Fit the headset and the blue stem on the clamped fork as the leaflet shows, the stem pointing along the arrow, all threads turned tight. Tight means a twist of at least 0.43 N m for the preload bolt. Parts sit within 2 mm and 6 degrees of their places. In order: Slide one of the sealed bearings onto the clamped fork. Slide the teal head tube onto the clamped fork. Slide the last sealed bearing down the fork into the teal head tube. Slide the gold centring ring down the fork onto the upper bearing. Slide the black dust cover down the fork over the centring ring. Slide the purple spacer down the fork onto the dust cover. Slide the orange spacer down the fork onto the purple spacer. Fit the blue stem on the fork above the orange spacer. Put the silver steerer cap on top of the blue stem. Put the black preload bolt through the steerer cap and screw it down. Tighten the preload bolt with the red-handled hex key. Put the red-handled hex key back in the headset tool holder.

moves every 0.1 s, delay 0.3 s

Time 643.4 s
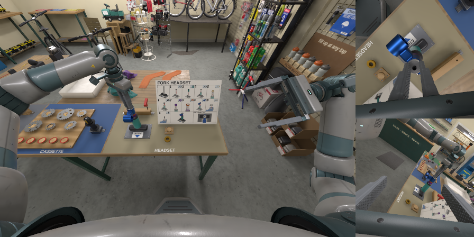C549 R566573325404527490480460589128e637616273 L433615368501600500415501552020e368557312 E500550

L499499499500430500500
L499499499500430500500
L500499499500430499500e501500501
L500499499500430499500
L500499499500430500500
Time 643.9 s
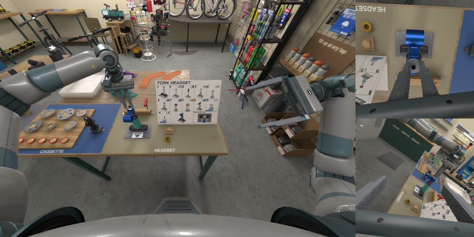C549 R566573325404527490480460589128e637616273 L433615368500600500405500469020e369558313 E500550

L499499498500430500500
L500499498500431500500
L499499499500431500500
L500499499500430500500
L499499499500430500500
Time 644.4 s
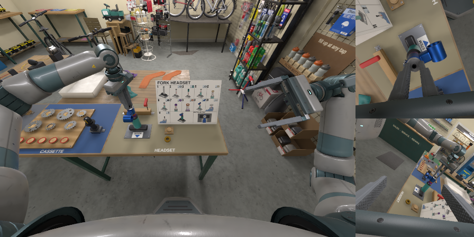C549 R566573325404527490480460589128e637616273 L433615368500600500482500402020e369558313 E500550

L499499499500430500500e500501500
L499500499500430500500
L500499499500430500500
L500499498500430500500
L500499498500430500500
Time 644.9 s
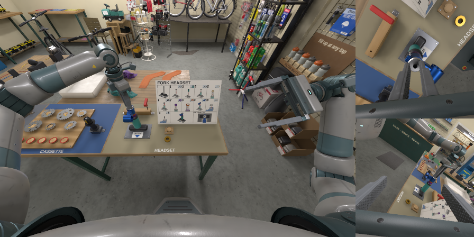C549 R566573325404527490480460589128e637616273 L433615368500600499577500436020e369560313 E500550

L500500499500430500500
L500499499500430500500
L499499499500431501500e501500501
L499499499500435501480
L499499499500454500500
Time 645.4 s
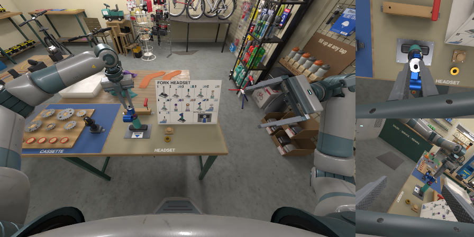C549 R566573325404527490480460589128e637616273 L433615368500600499593500537020e369561313 E500550

L500499499500476500500
hold
L499499498500502500500
L499499498500524500500e500489501
L499499498500547500500
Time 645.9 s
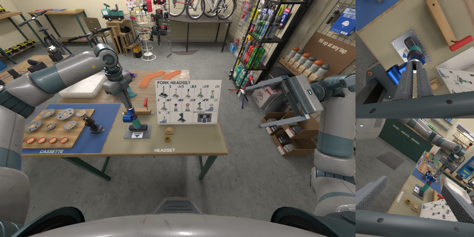C549 R566573325404527490480460589128e637616273 L433615368500600500536500593009e369561313 E500550

L499499498500563500500
L499499497500569500500e499494500
L498499497500571500500
L498499497500571500500
L498499497500571501500
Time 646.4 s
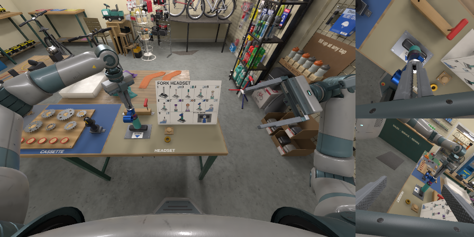C549 R566574325404527490480460589128e637616273 L433616368500600500571500570009e369559313 E500550

L497499497500571501500
L497499497500571501500
L497499497500571501500
L496499497500571501500
L496499497499571501500e502496502
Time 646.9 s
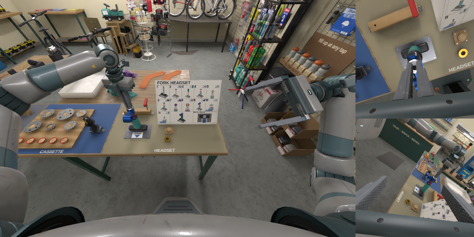C549 R566573325404527490480460589128e637616273 L433615368500600500596500472009e368557312 E500550

L496499497499571501500e502495502
L496499498500571501500
L495499498500571501500
L495499498500571501500
L495499499500571501500
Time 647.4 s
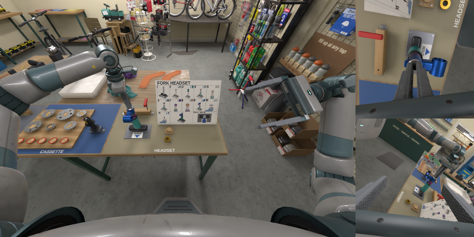C549 R566573325404527490480460589128e637616273 L433616368500600500522500402009e368557312 E500550

L496499499500571501500
L496499499501571501500
L496498500501571501500
L496498500501571501500
L496498500501571501500e502497502
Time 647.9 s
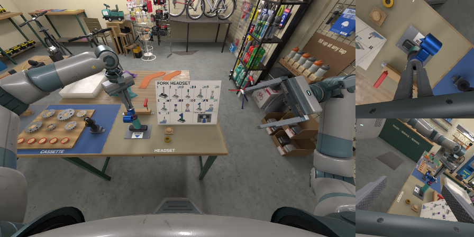C549 R566574325404527490480460589128e637616273 L433616368501600500425501434009e368557312 E500550

L497498500501568501500e500494501
L497498500501549501500
L498498500501527501500
L498498500500510500500
hold
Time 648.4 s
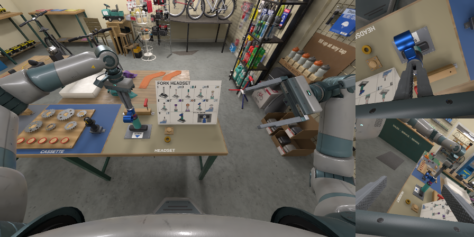C549 R566573325404527491480460589128e637616273 L433616368501600500406501533009e368556312 E500550

hold
L499499499500500500500
hold
hold
hold
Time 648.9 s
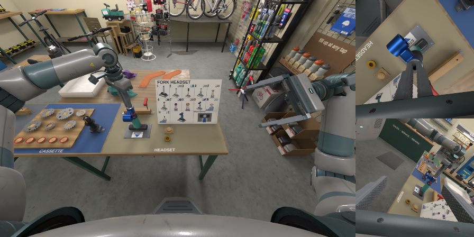C549 R566572325404527490480460589128e638615274 L433614368501600500415501553009e368554312 E500550

L499499499500500500500
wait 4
L499499499500500500511
hold
hold
hold
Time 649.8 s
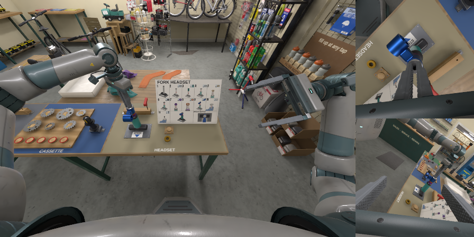C549 R566572325404527490480460589128e638615274 L433614368501600500415501553009e368554312 E500550

L500499499501488500500
L499499499501466501500
L499499499500445500500
L499499499500435500500
L499499499500431500500
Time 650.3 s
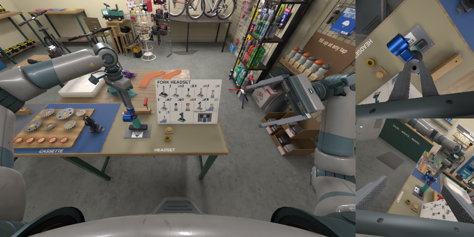C549 R566572325404527490480460589128e638615274 L433614368501600500411501546020e368554312 E500550

L499499499500430500500e501499501
L500499499500430500500
L500498499500430500500
L500499499500430500500
L500499499500430499500
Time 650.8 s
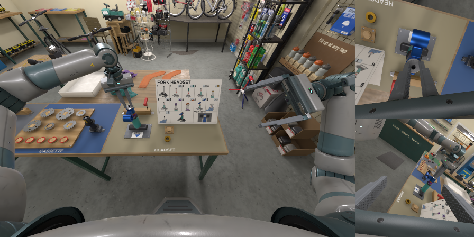C549 R566572325404527490480460589128e638615274 L433614368500600500413500451020e368554312 E500550

L500499499500431499500
L499499499500431500500e501500501
L499499498500430500500
L500499499500430500500
L500499499500430500500
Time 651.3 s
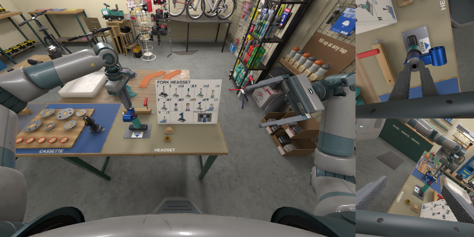C549 R566572325404527490480460589128e638615274 L433614368500600500500500400020e368555313 E500550

L500500499500430500500
L499500499500430500500e501500501
L499499498500430500500
L499499498500430500500
L500499498500431500500
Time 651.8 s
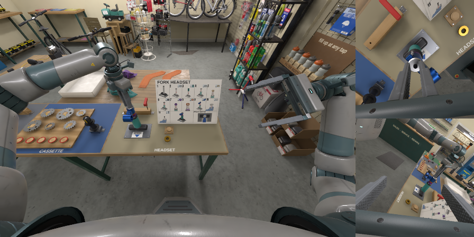C549 R566572325404527490480460589128e638615274 L433614368500600499588500452020e369555313 E500550

L500499499500431500500
L500499499500430500500
L500499499500430500500e502498502
L500499499500441500480
L499499499500463500500
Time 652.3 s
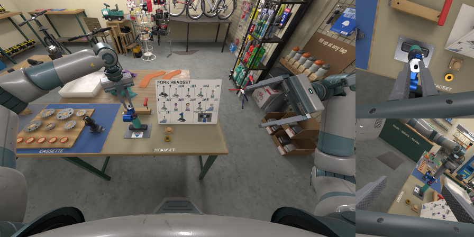C549 R566572325404527490480460589128e638615274 L433614368500600500585500553020e368556313 E500550

hold
hold
L499499498500510500500
L499499498500533501500
L499499498500554501500
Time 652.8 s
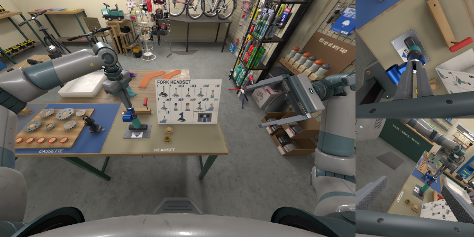C549 R566572325404527490480460589128e638615274 L433614368501600500535500594009e368555312 E500550

L499499497500566501500
L499499497500570500500
L498499497499571500500
L498499497499571500500
L498499497500571501500e502497502
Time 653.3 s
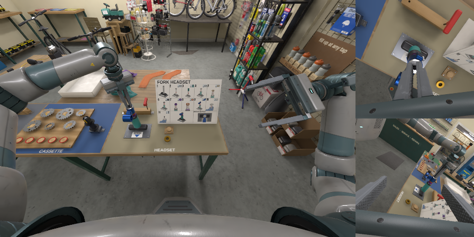C549 R566572325404527490480460589128e638615273 L433614368500600500583500556009e368555312 E500550

L497499497500571501500
L497499497500571501500
L496499497499571501500
L496499497499571501500
L496499497500571501500
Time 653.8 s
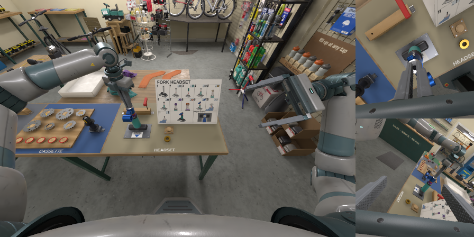C549 R566572325404527490480460589128e637615273 L433614368500600501589500454009e368555312 E500550

L496499498500571501500
L495499498500571501500e502496502
L495499498500571501500
L495499499500571501500
L495499499500571501500
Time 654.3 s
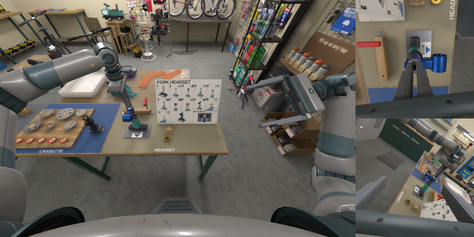C549 R566572325404527490480460589128e637615274 L433614368501600500503500400009e368555312 E500550

L496499499501571501500
L496499500501571501500
L496499500501571501500
L496499500501571501500e502496502
L497499500501571501500
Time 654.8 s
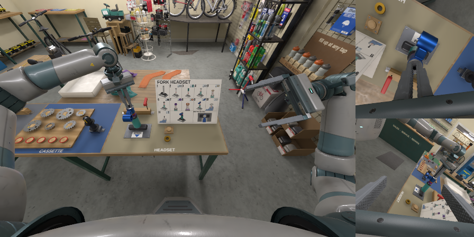C549 R566572325404527490480460589128e637615274 L433614368501600500414501449009e368554313 E500550

L497499500501562501500
L497498500501540500500
hold
hold
hold
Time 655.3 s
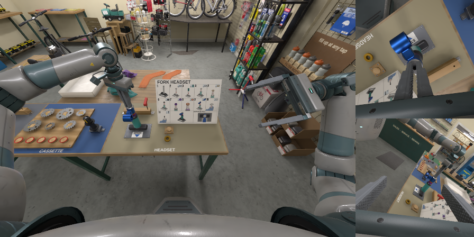C549 R566572325404527490480460589128e637615274 L433614368501600500411501546009e368554313 E500550

hold
L498498500500501501511
hold
hold
hold
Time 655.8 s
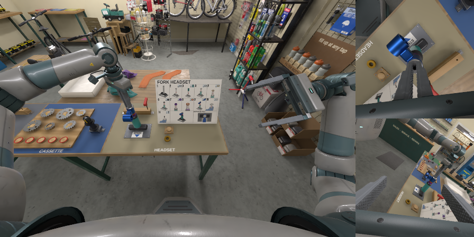C549 R566572325404527490480460589128e638615274 L433614368501600500415501553009e368554312 E500550

L500500499501492500500
L500500499501470500500
L499499498500448500500
L499499498500435500500
L499499499500431500500e501499501
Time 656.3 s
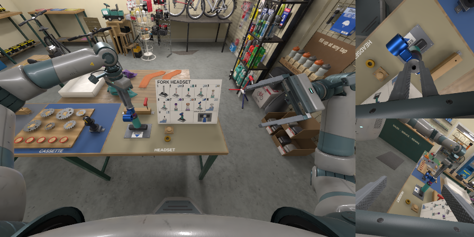C549 R566572325404527490480460589128e638615274 L433614368500600500413500549020e368553313 E500550

L500499499500431500500
L500499499500430499500
L500499499500430499500
L500499499500430500500
L499499499500430500500
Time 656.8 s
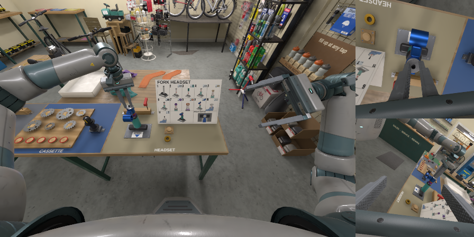C549 R566572325404527490480460589128e638615274 L433614368500600500411500455020e368554313 E500550

L500499499500430500500e501500501
L500499499500430500500
L500499499500431500500
L500499498500431500500
L499499498500430500500
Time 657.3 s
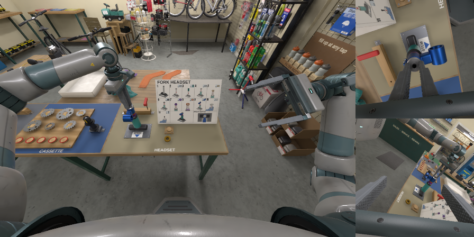C549 R566572325404527490480460589128e638615274 L433614368500600500497500400020e368555313 E500550

L499499499500430500500
L499500499500430500500e501500501
L500500499500430500500
L500499499500430500500
L500499499500430500500
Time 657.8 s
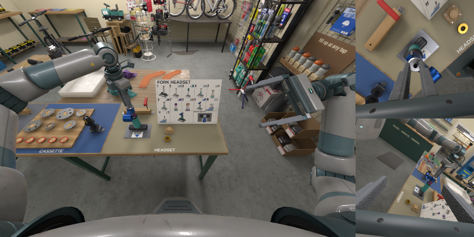C549 R566572325404527490480460589128e638615274 L432614368500600499586500448020e369555313 E500550

L500499499500430500500
L500499498500431500500e501499501
L499499498500431500500
L499499499500437500480
L500499499500458500500
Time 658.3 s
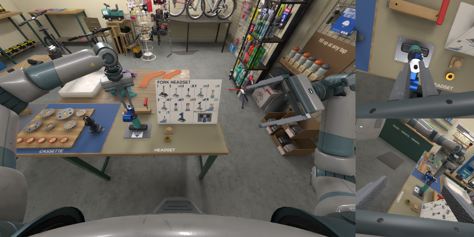C549 R566572325404527490480460589128e638615274 L433614368500600499586500550020e369556313 E500550

hold
hold
L499499498500506500500
L499499498500528501500
L499499498500550501500
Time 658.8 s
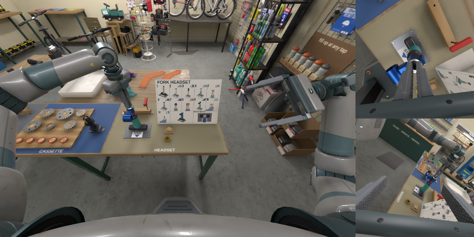C549 R566572325404527490480460589128e638615273 L433614368501600500535500593009e368555312 E500550

L499499497500565501500
L499499497499570500500
L498499497499571500500
L498499497499571500500e502498502
L498499496500571501500
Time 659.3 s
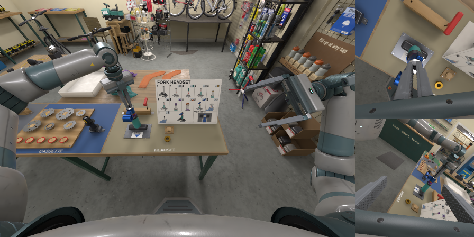C549 R566572325404527490480460589128e638615273 L433614368500600500581500559009e368555312 E500550

L497499496500571501500
L497499496500571501500
L497499497499571501500
L496499497499571501500e502498502
L496499497499571501500e502496502
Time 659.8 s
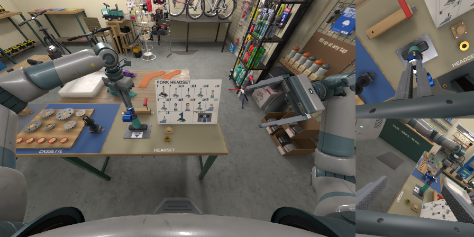C549 R566572325404527490480460589128e637615273 L433614368500600501591500457009e368555312 E500550

L496499497500570501500
L495499498500570501500
L495499498500571501500
L495499498500571501500
L495499499501571501500
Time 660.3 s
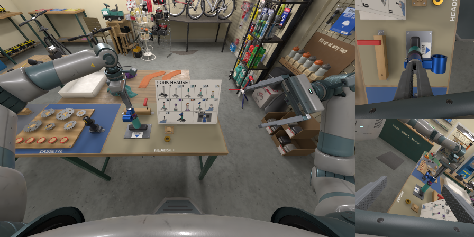C549 R566572325404527490480460589128e637616273 L433614368501600500507500400009e368555312 E500550

L495499499501571501500
L496499500501571501500e502497502
L496499500501570501500e502497502
L496499500501570501500e502498502
L497499500501571501500e502498502
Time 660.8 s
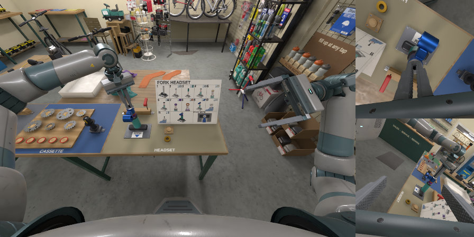C549 R566572325404527490480460589128e637616274 L433614368501600500416501446009e368555312 E500550

L497499500501566501500
L497499500501545501500
hold
hold
hold
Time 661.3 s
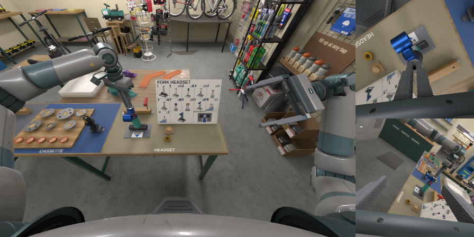C549 R566572325404527490480460589128e637615274 L433614368501600500410501544009e368554313 E500550

hold
L498499500500501500511
hold
hold
hold
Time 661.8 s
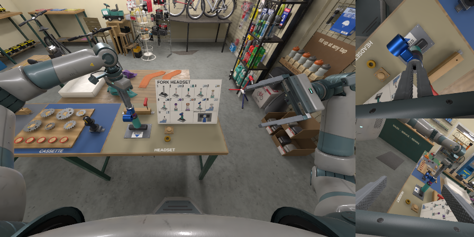C549 R566572325404527490480460589128e637615274 L433614368501600500415501553009e368554313 E500550

L500499499501495501500
L500499499501475500500
L500499499500453500500
L499499499500438500500
L499499499500432500500
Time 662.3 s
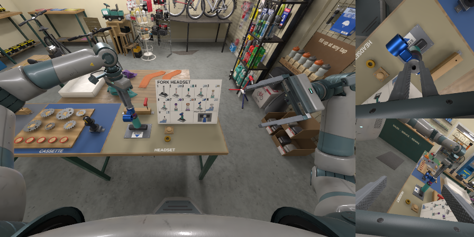C549 R566572325404527490480460589128e638615274 L433614368500600500414500550020e368554312 E500550

L500499499500431500500e501499501
L500499498500431500500
L500499498500431500500
L499499499500431500500
L499499499500431500500
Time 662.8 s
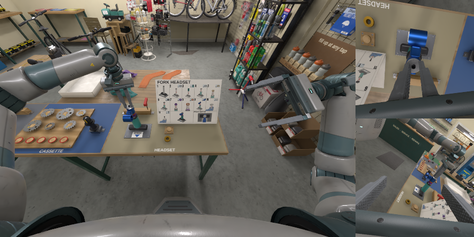C549 R566572325404527490480460589128e638615274 L433614368500600500409500460020e368554313 E500550

L499499499500431500500
L500499499500431500500e502499502
L500499499501430500500
L500499499501430500500
L500499498501431500500
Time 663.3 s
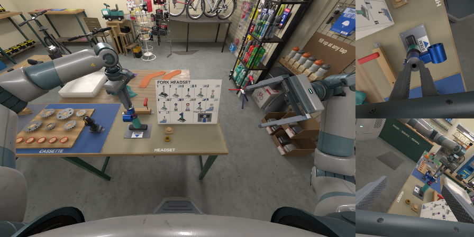C549 R566572325404527490480460589128e638615274 L432614368499600500490500401020e369555313 E500550

L499499498500431499500
L499499499500431499500
L499499499500431500500e501499501
L500500499500431500500
L500499499500431500500
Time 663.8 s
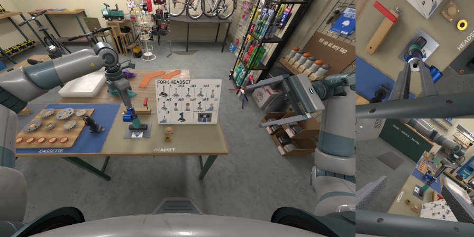C549 R566572325404527490480460589128e638615274 L433614368500600500582500443020e368555313 E500550

L500499499500431500500
L500499499500431500500
L500500498500431500500
L500500498500434500481e501499501
L499499499500454500500
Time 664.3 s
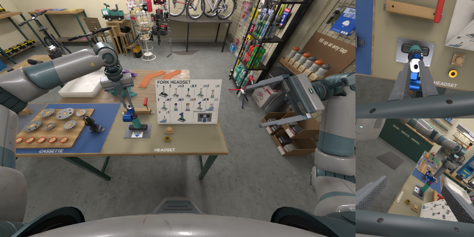C549 R566572325404527490480460589128e638615274 L432614368500600500590500543020e368555313 E500550

L499499499500476500500
hold
L499499498500502500500
L499499498500524500500
L499499498500547500500
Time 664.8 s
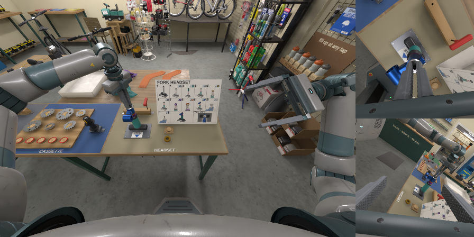C549 R566572325404527490480460589128e637615273 L433614368500600500539500592009e368555312 E500550

L498499498500563500500
L498499497500569501500
L498498497500570501500
L498498497500570501500
L498498497500571500500
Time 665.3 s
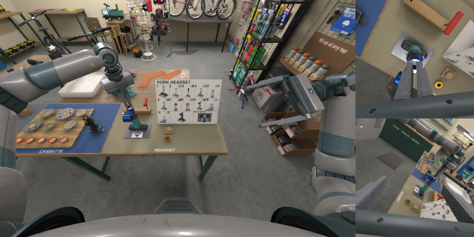C549 R566572325404527490480460589128e637615273 L433614368500600500581500559009e368555312 E500550

L497498497500571500500e501498501
L497498497500571501500
L497498497500571501500
L496498497500571501500
L496498498499571501500
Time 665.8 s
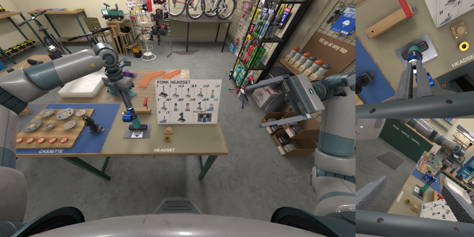C549 R566572325404527490480460589128e637615273 L433614368500600500591500458009e368555312 E500550

L496498498500570501500e502496502
L496498498500570501500
L496498498500571501500
L497498498500571501500
L497498498500567501500
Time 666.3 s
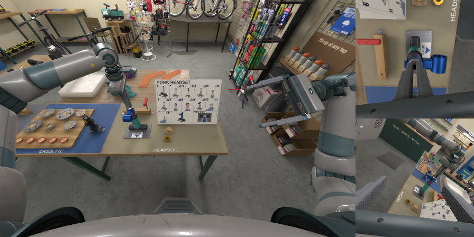C549 R566572325404527490480460589128e637615273 L433614368501600500508500400009e368555312 E500550

L500499498500478500500
hold
hold
hold
hold
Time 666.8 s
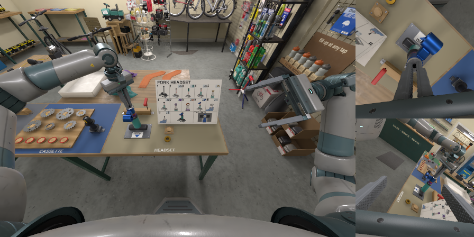C549 R566572325404527490480460589128e638615273 L433614368500600501443501418009e368555312 E500550

L499499499500499500514
L499499499500500500500
hold
hold
L501495500
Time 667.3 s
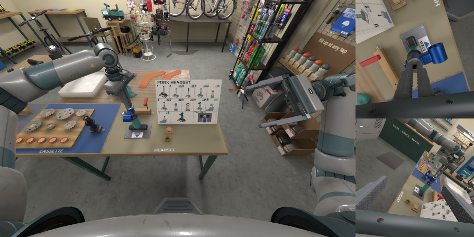C549 R566572325404527490480460589128e638615273 L433614368500600501475501403023e368555312 E500550

L502486502499500500500
L506481506499495500500
L511484512500485500500
L515493518500474500500
L517501522500466500500e522498518
L516507524500462500500
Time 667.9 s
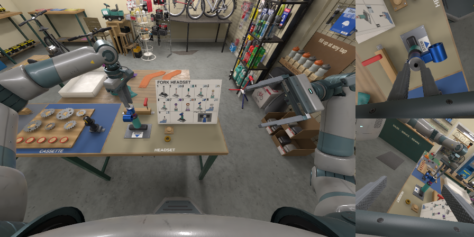C549 R566572325404527490480460589128e638615274 L434611369500600500476500403023e370554314 E500550

L513511524500461500500
L509514524501460500500
L506517524501460500500
L505518523501460500500
L504519523501460500500
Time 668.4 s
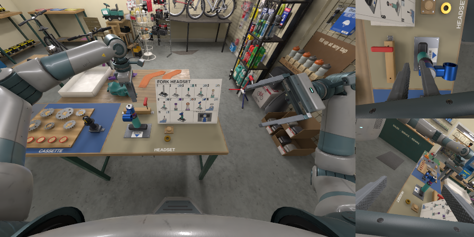C549 R566571325404527490480460589128e638615274 L440610379500600499525499403023e378552321 E500550

L502520523501460500519
L502521523501460500500
L501521523500460500500
L501521522500460500500
L500520522501460500500
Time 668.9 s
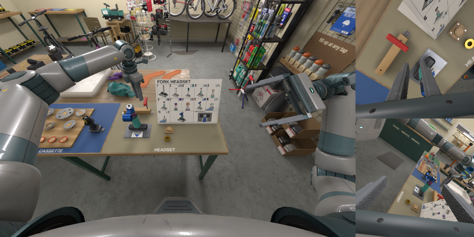C549 R566571325404527491480460589128e638615274 L443619390500600500576499435040e386556326 E500550

L500520521501461501500
L500519519501468501500
L500518518501479500500
L499514514501489500500
L499508508
